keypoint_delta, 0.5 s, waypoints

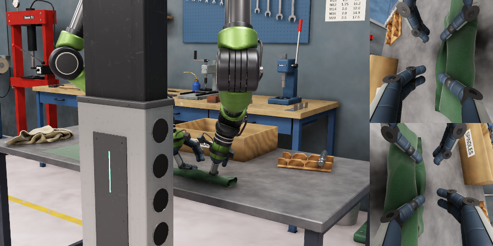R 116 415 1517, 1 70 72, 46 -64 62, 23, tips 0 -21 146, 12 19 147, -12 19 146. L 42 414 1570, 69 70 21, -46 64 -62, 22, tips 0 20 145, 12 -19 146, -12 -19 146. Base. Camera 458, 0 17 99, 100 0 0

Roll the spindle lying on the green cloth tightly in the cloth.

R515504518498503499502497504t500498500i500500500m500500500 L514505519499503497503497503t500504502i500500500m500500500 B500500500
